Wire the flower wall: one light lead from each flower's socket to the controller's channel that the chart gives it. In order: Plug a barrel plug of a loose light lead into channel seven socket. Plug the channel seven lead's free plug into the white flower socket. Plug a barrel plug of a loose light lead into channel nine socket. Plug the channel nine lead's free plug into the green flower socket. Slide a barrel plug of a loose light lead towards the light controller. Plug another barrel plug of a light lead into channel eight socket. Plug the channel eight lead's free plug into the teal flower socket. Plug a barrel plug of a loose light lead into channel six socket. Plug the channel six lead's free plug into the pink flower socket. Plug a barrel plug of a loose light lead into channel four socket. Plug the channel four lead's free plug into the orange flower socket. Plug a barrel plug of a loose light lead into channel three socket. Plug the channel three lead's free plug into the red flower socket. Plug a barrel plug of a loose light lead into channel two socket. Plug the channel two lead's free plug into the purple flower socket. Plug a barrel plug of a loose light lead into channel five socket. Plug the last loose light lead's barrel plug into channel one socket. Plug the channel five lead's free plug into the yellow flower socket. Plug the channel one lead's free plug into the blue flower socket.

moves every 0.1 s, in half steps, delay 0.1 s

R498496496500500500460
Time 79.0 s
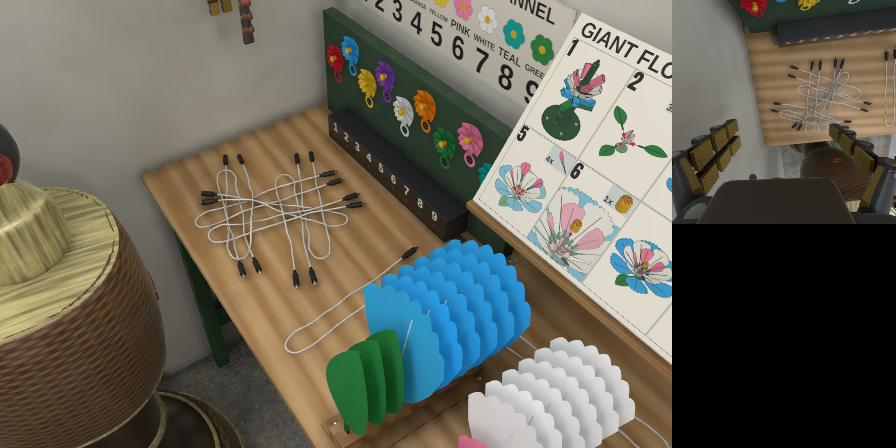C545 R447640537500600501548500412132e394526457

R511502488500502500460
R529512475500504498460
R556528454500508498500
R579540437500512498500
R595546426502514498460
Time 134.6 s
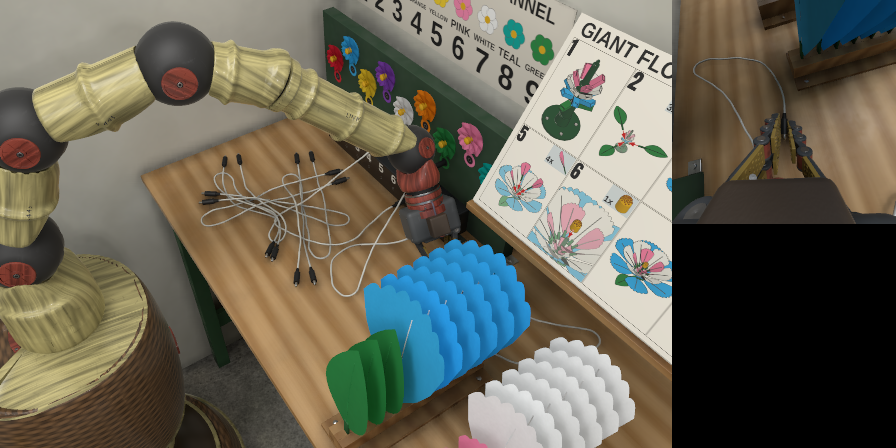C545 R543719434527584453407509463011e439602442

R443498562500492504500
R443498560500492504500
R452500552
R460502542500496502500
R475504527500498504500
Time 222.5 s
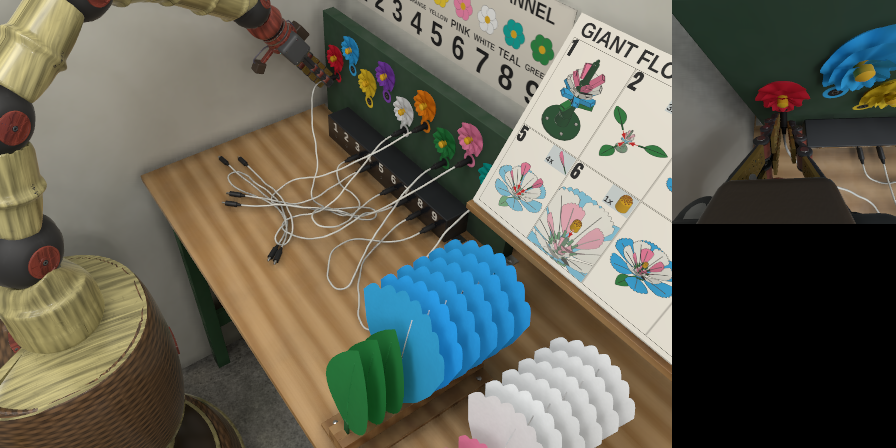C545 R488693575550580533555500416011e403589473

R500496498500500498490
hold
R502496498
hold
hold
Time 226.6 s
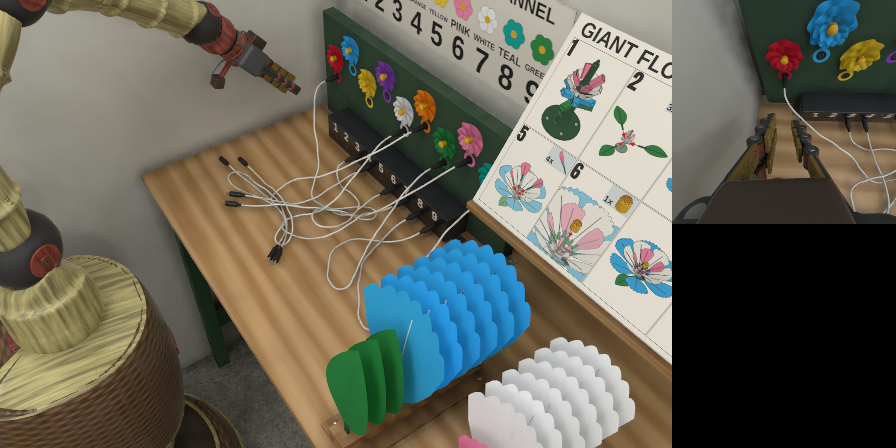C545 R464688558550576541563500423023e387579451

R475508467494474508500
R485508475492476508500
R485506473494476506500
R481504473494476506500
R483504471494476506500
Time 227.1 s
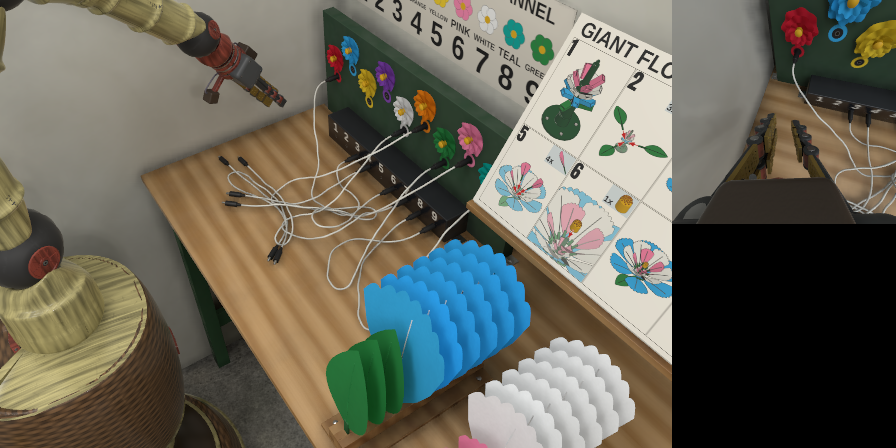C545 R459691551537581546578499438023e388571448

R485504473494474506500
R487506471494470506500
R487506471492466506500
R487506471490462506500
R489508472490462506500
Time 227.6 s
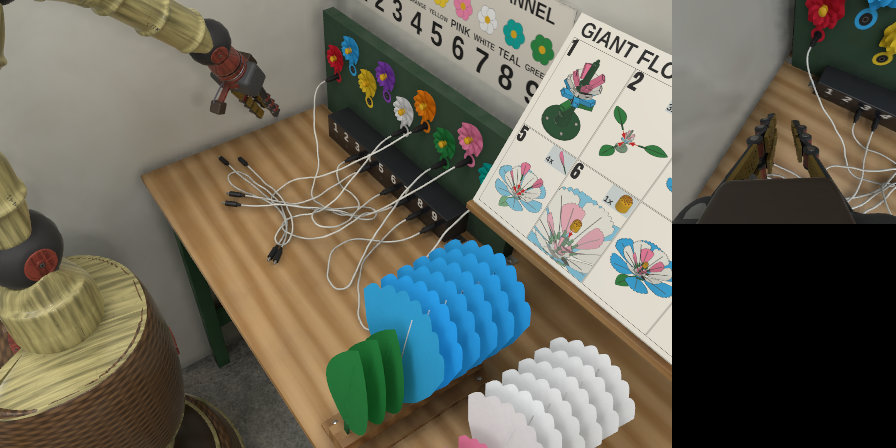C545 R456693544521585548592499460023e389570445

R489506472492462504500
R486512459486448503500
R478518443478424503500
R475524431472408501500
R473526429472402497500
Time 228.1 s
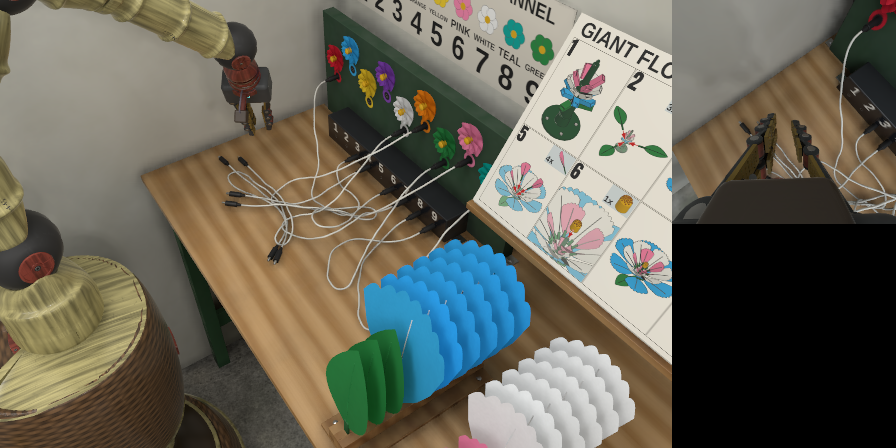C545 R452697533495592538599499514023e395572445

R471526431472402491500
R469526431475400487500
R467526433477402481500
R467530433479404479500
R469536441485416479500
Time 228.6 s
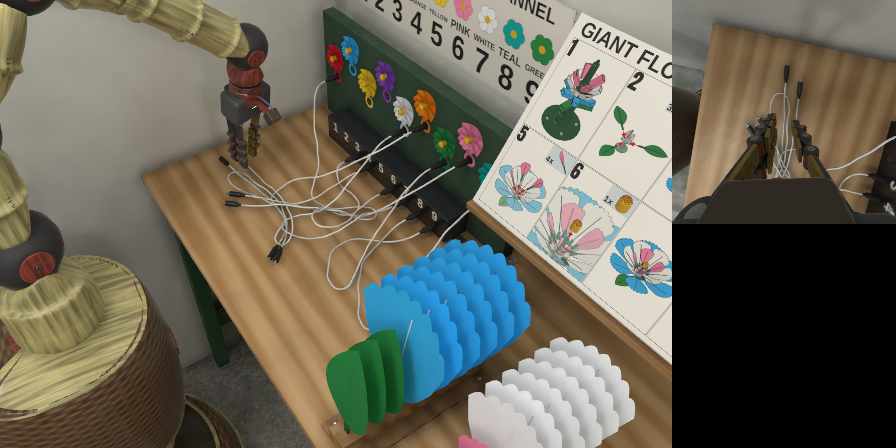C545 R444705516487599509555499583023e395574448

R476546453489432482500
R483544469495456488500
R493534486496480494500
R498518494
R500508496500500500500
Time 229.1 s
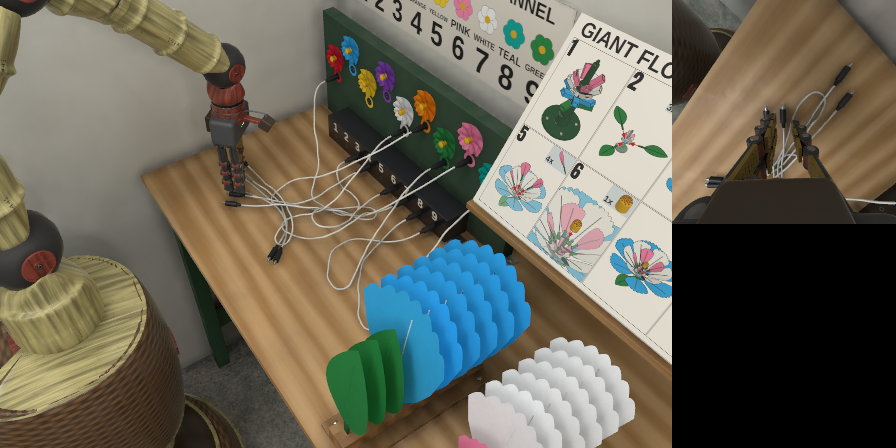C545 R441715510495600501524501597023e394575449

hold
hold
hold
R500510498498500496493
R500524498498502492500
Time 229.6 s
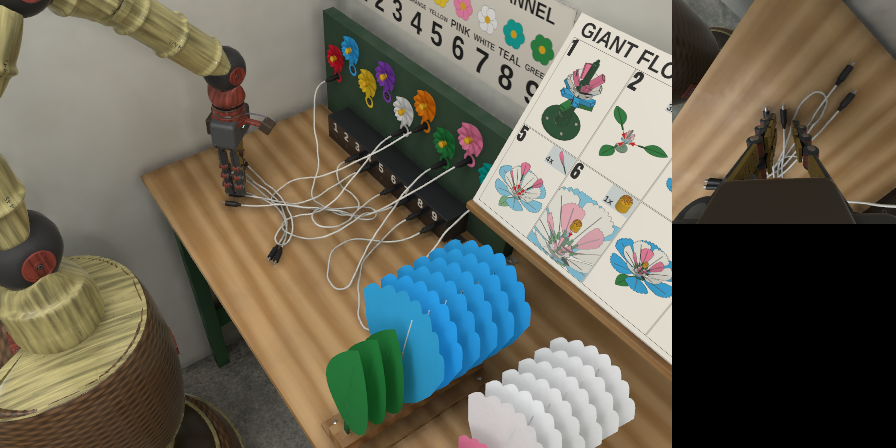C545 R441716510495600501524500597023e394575450

R498530498
R500524496
R500516496
R500510496
R498506496
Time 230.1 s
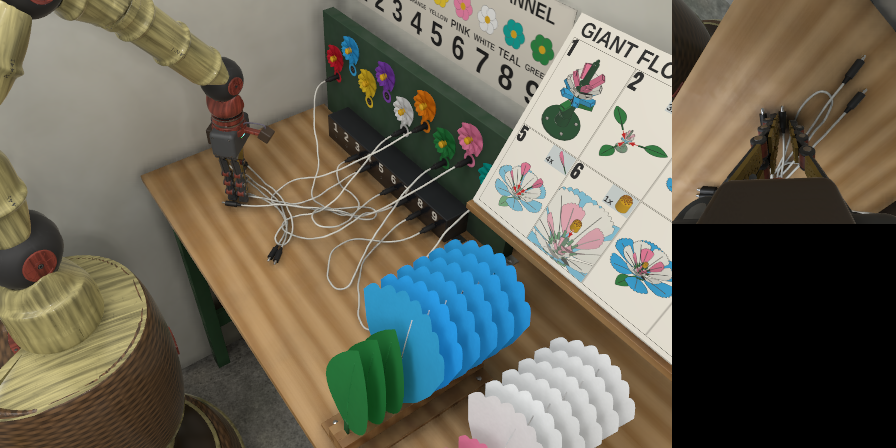C545 R441721510498600501525500597016e396577452

R498506496
R498506496498500500484
hold
hold
hold
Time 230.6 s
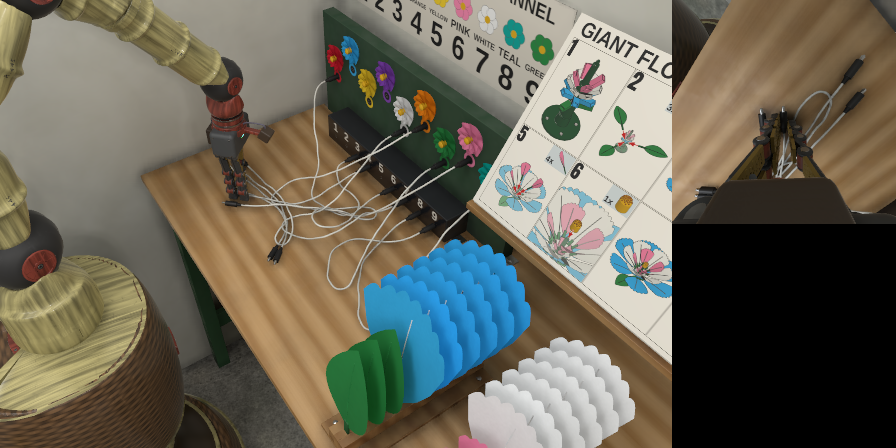C545 R441721510499600501525500597011e396577452

hold
hold
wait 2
R498482494
R502458494498508502500e487494483
R516434505500538500500
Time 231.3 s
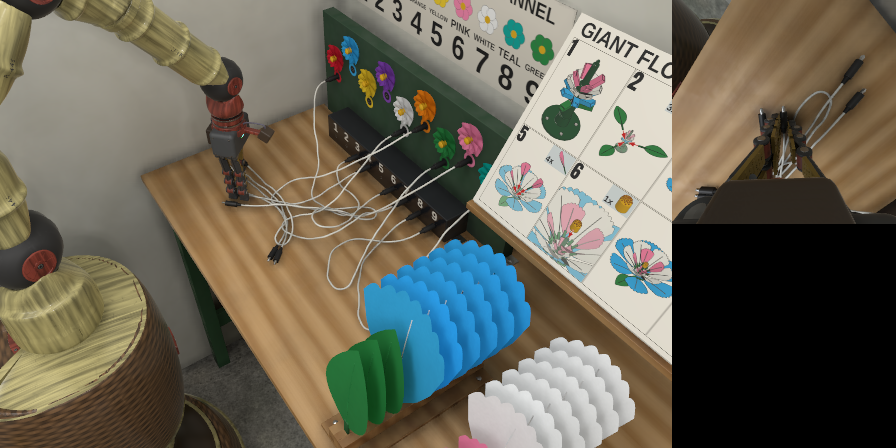C545 R441720510498600500525500597010e394576450

R530428511500568500500
R541438518500586500500
R543458520498592500500
R541470520498594500500
R541470520500594498500
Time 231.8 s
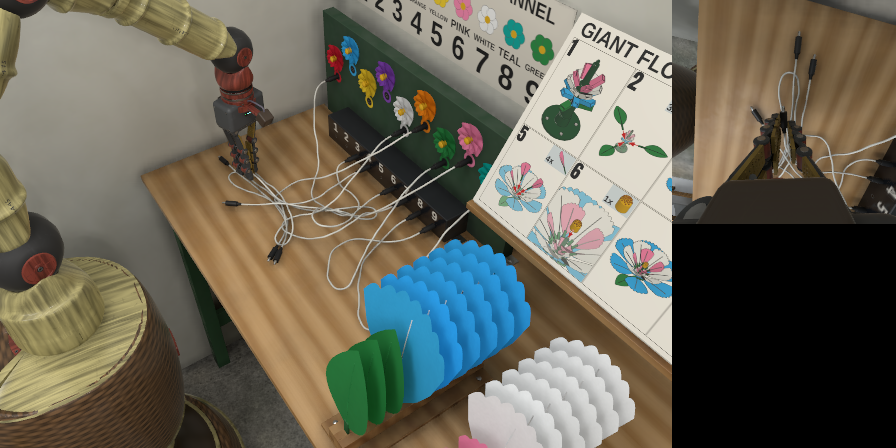C545 R449706514498600501578501563010e395575449

R539470518500594498500
R539470520500594498500
R539472522500594498500
R541472524500594498500
R541470524500594498500
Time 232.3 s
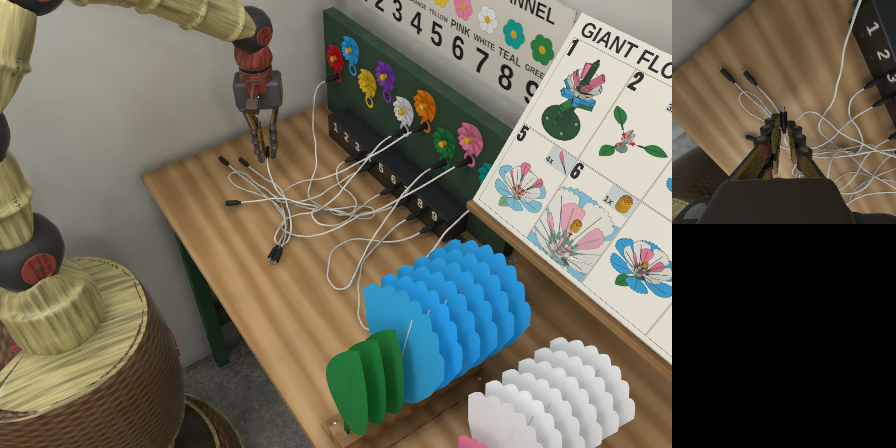C545 R460699520500600501599500486010e399576452

R545472528500594500500
R558476537500590500500
R576482545500582500500
R590500554500556498500
R592520556502528498500
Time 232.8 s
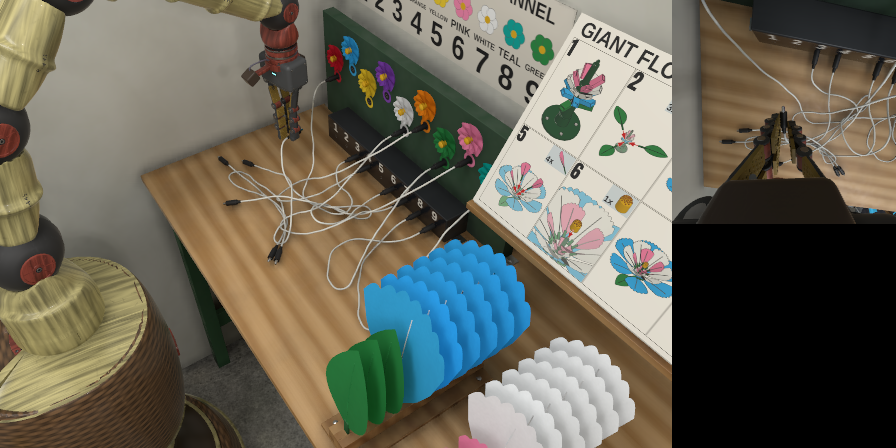C545 R475694529500600500562500421010e410582462

R576552545502510498500
R555576530
R527586515
R510574506
R500550498
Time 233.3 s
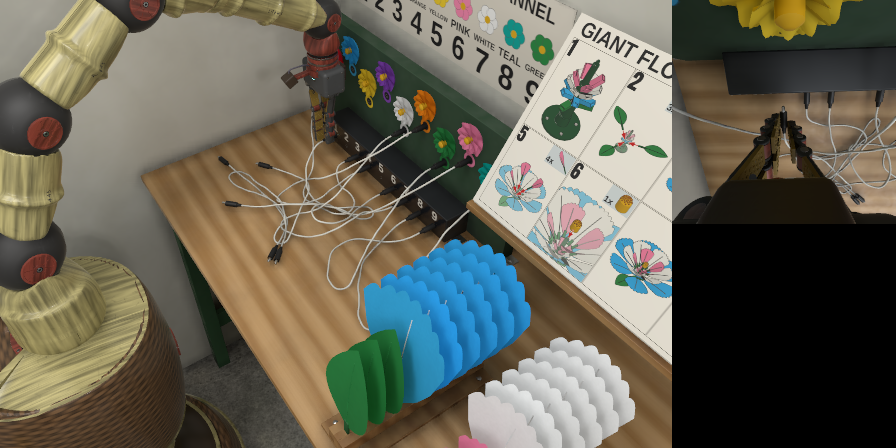C545 R490710539500600500555500416010e422595472

R498530496
R498512496
hold
hold
hold
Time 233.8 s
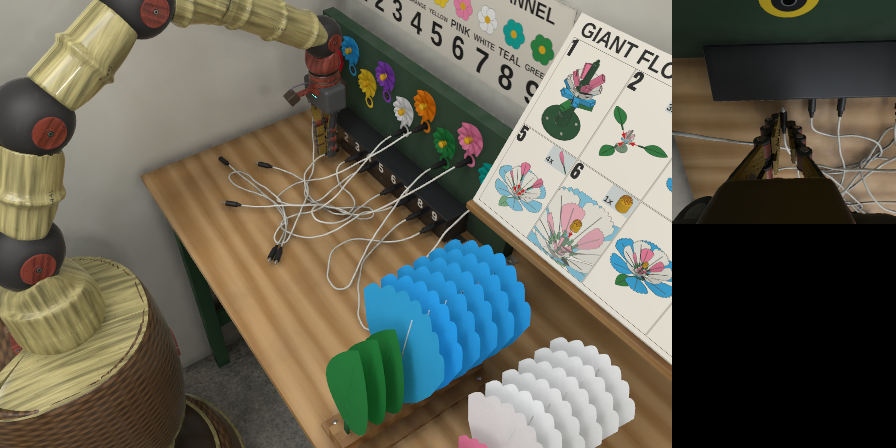C545 R490716539501600501555500417010e423596473

R502498500
R506498504
R510498506
R512496507
R512496505
R512496505
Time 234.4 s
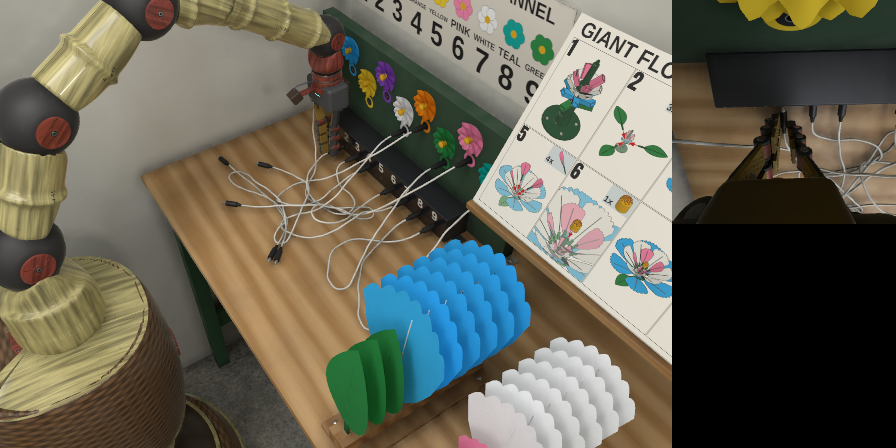C545 R492717540501600501556500417010e425598474

R514496507
R516494509
R516494509
R518494509
R518494509
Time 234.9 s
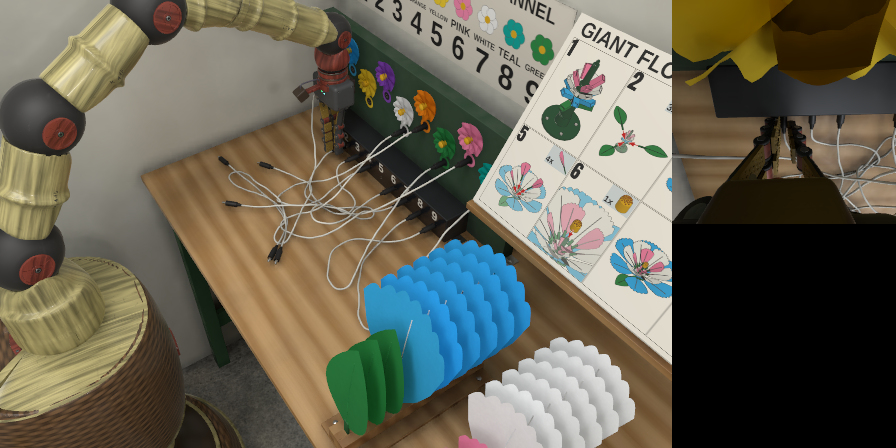C545 R494717542500600500556500417010e427601476

hold
R502494500502502496500
R494494494
R492494494
R492492494
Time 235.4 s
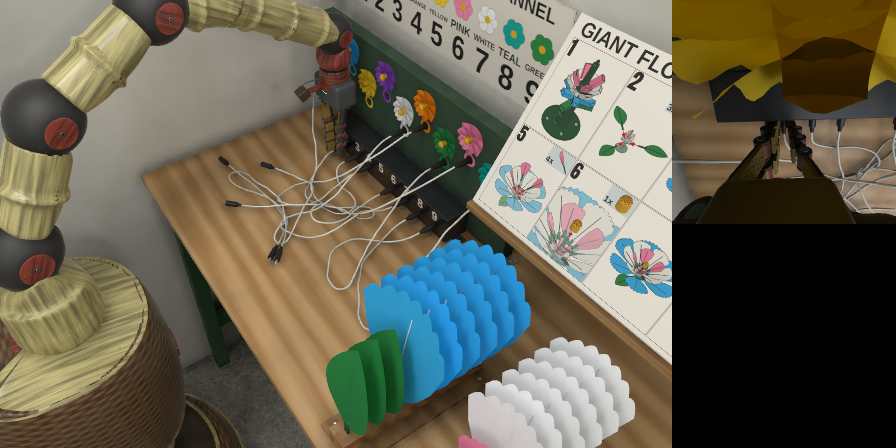C545 R495717542501600501555500417010e426600475

hold
hold
R498492496
R504492500
R508494502
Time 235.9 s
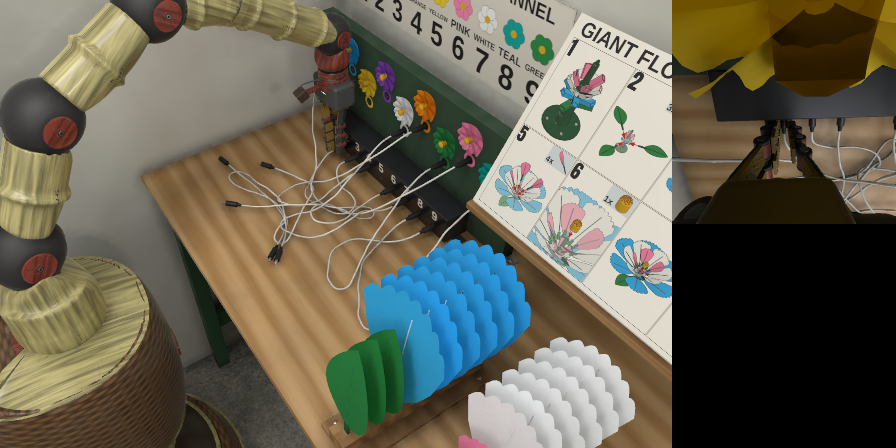C545 R495717542501600501555500416010e427600476

R512494505
R512494505
R510494504
R502494500
R496494496
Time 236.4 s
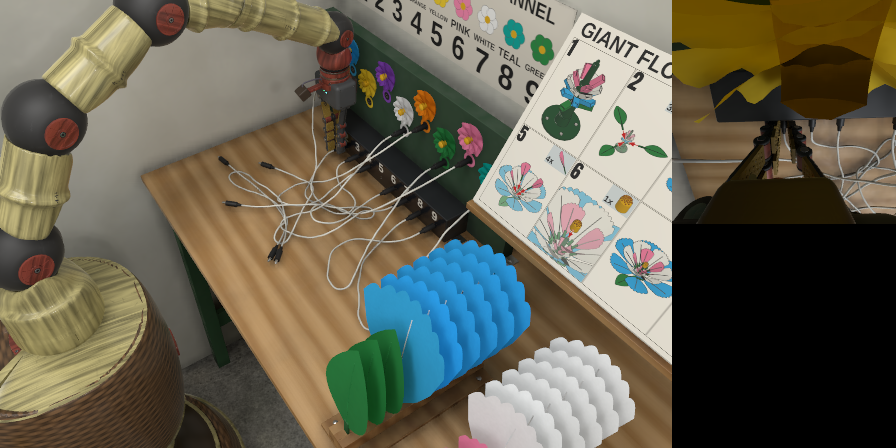C545 R495717542500600500555500417010e427601476

R494494496
hold
hold
R496494496500500500513
hold
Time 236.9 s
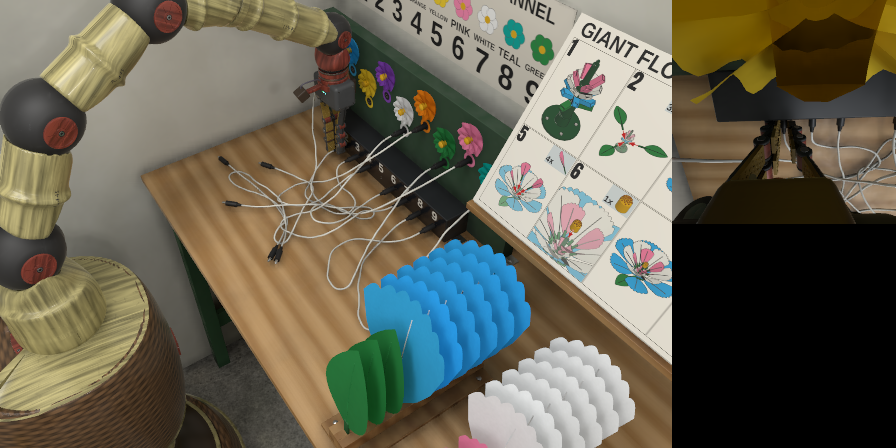C545 R495717542501600501555500416010e426599475

hold
hold
hold
R498496496
hold
hold
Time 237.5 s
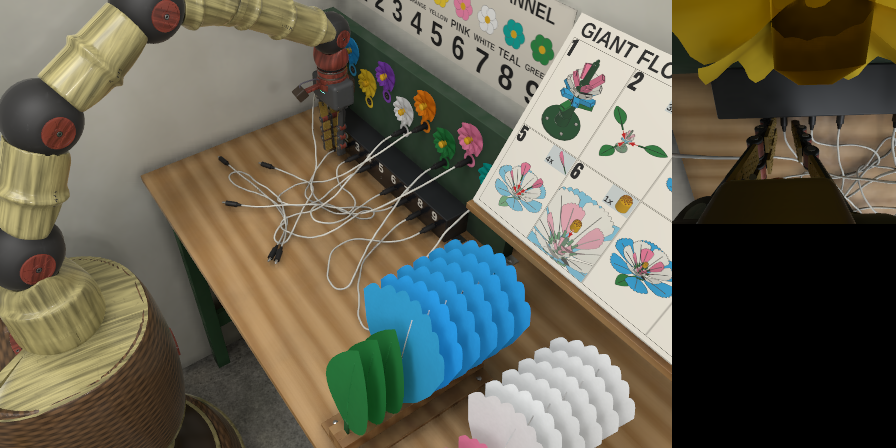C545 R494717542501600501555500416023e426599475

R494482496
R486458491
R465440474502486500500
R436436453502460500500
R415450436500430500500
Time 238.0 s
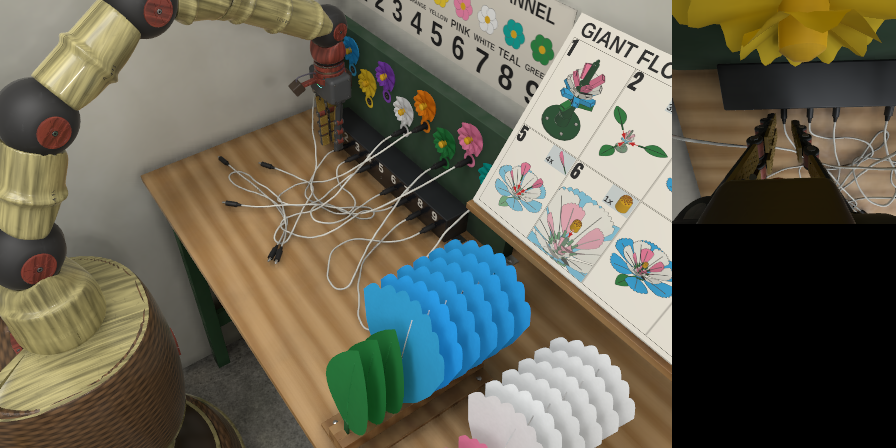C545 R490709539501600501560500420023e419591469

R413468434500408500500
R417486434500398502500
R423492439500394502500
R423494439500392502500
R423498439502392502500
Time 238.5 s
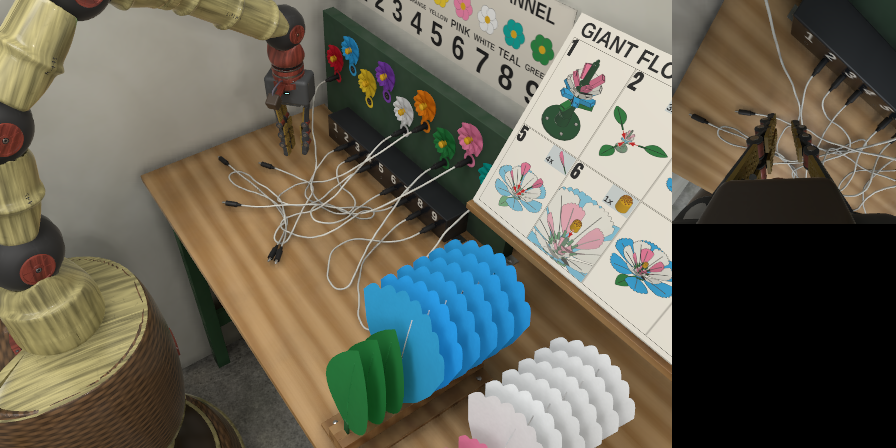C545 R469703523501600503599499489023e404579455

R422502441502394502500
R422506441500394502500
R422510445500394502500
R422514447500394504500
R430524451500406504500
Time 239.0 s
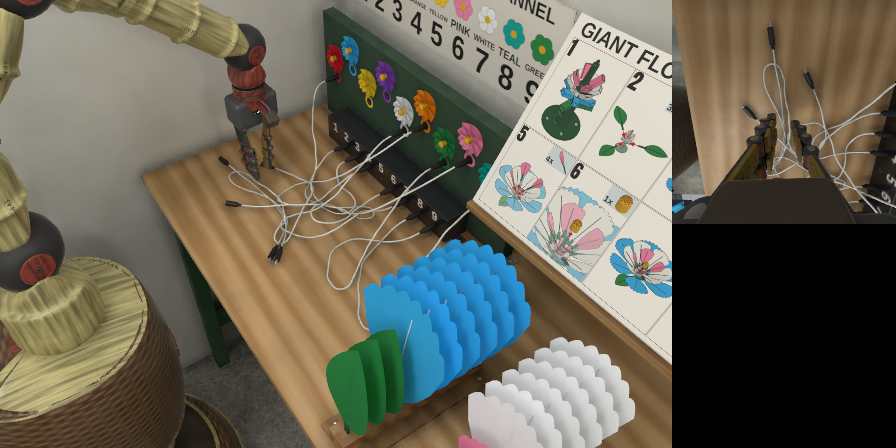C545 R450705509498600503568499573023e392573444

R442534459500424504500
R461538472500450502500
R481532487500476502500
R494520496
R500508498
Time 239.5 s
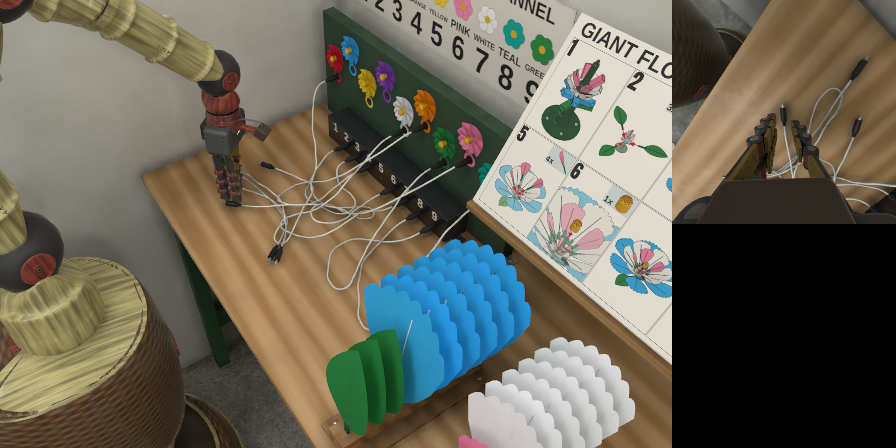C545 R439714502495600501526500597023e391574444

R500500498500500500500
hold
hold
R502510498500498500500
R502524498500496500500
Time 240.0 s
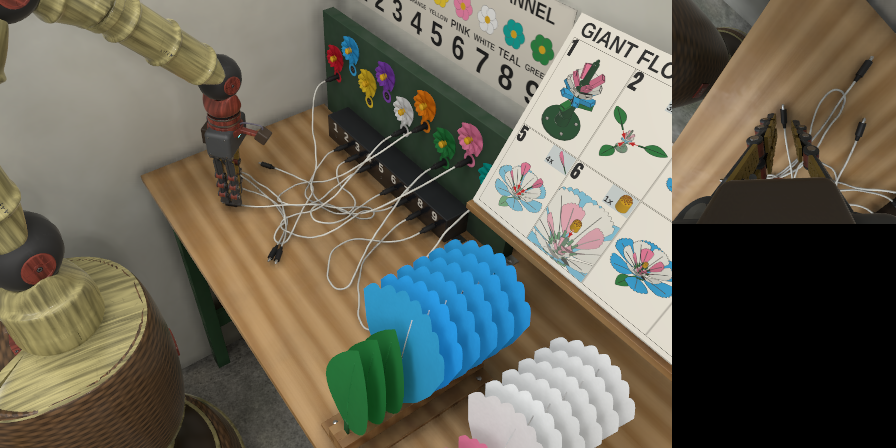C545 R440715502495600501526500597023e392575445

R502530496
R500522498
R498514498
R498510498
hold
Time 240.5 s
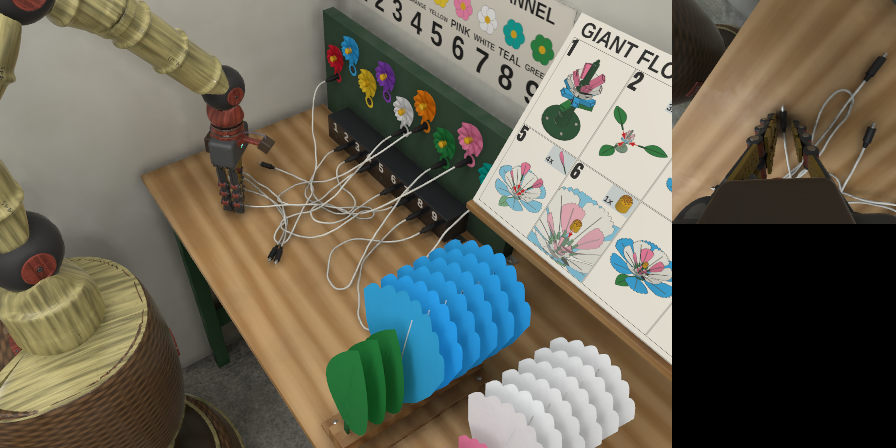C545 R440721502494600501524501597023e395577448

R500502498502500500476
hold
hold
hold
hold
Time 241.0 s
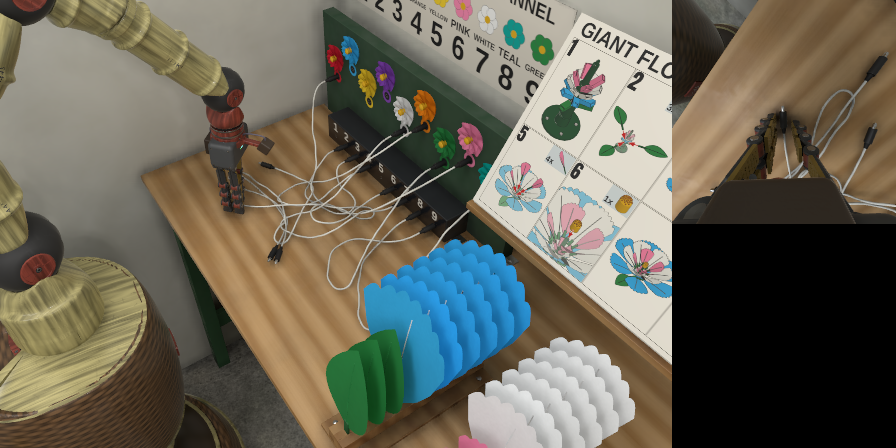C545 R440721502495600501524501597023e395577448

hold
hold
hold
hold
hold
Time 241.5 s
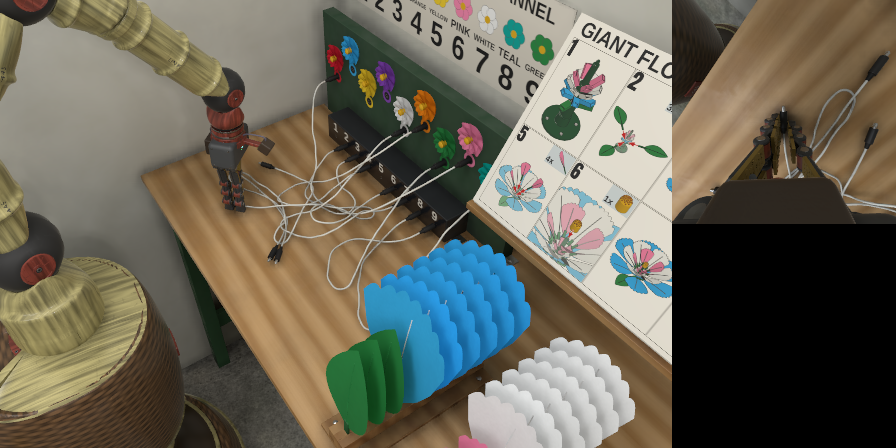C545 R440722502495600501524501597010e395577448

hold
hold
R502476498
R508450500502508500500
R534426507502536504500
R558420512504568508500
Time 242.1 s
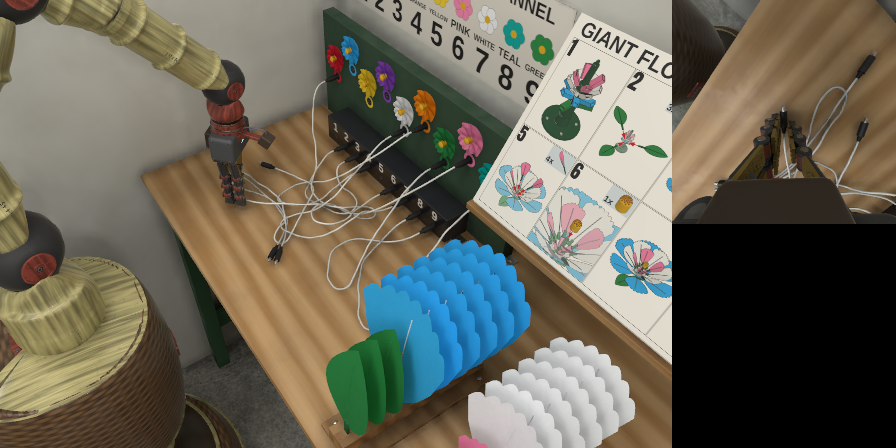C545 R442714503494600503533499594010e393574444

R579428519506588510500
R585442522508594510500
R585450524510596508500
R583452524512596507500
R581452523512596503500
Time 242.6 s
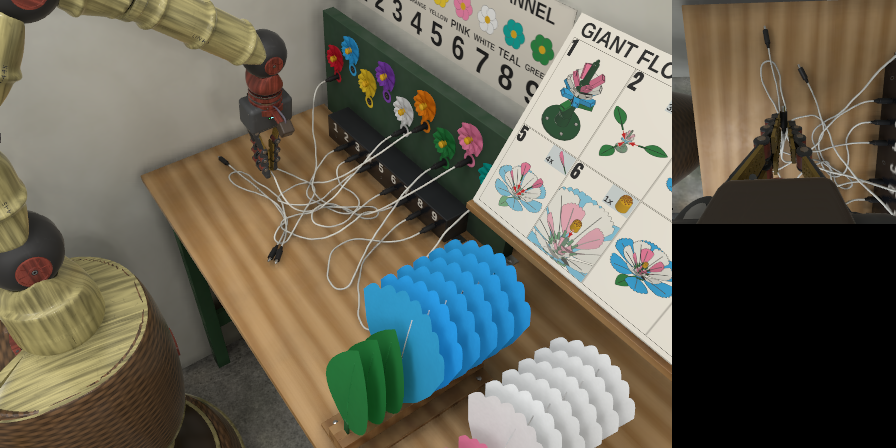C545 R463699509492598516591501542010e399574443

R579454525512598501500
R579452527514598499500
R581452527514596497500
R583454530512596495500
R585454534510596492500
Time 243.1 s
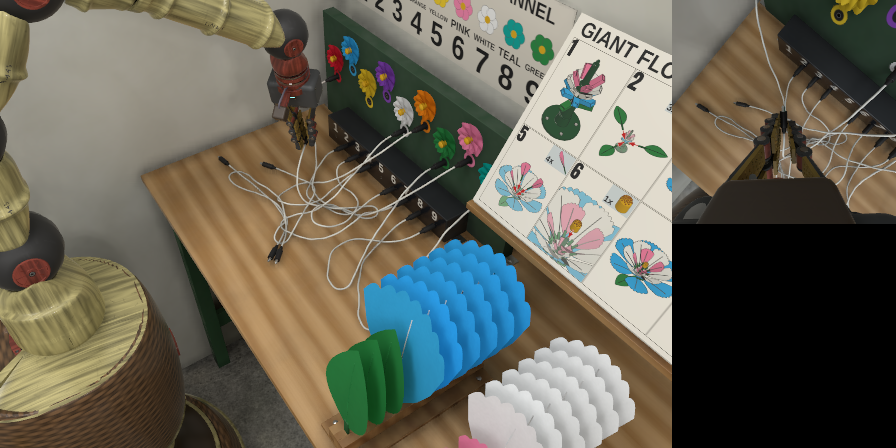C545 R484688516511596526591501460010e401573443

R590458542510588490500
R594466546509574488500
R586480546504548492500
R572492539502526494500
R549498526
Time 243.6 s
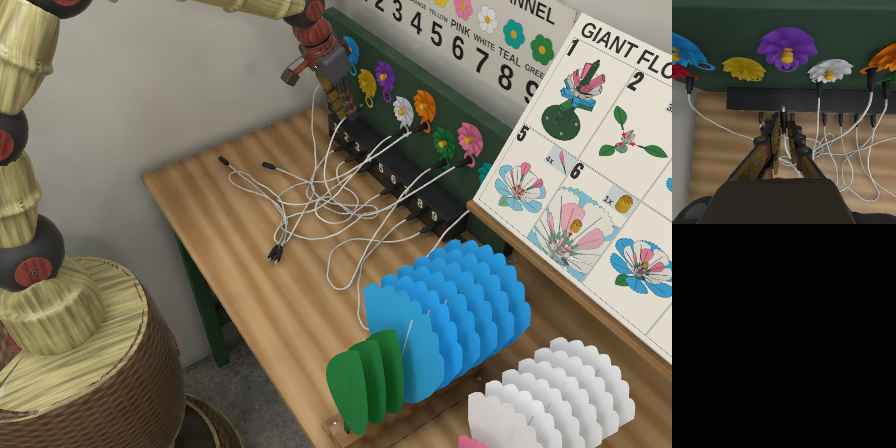C545 R505682528529594520557500418010e409577452

R527498515
R510496504
hold
hold
R500498498
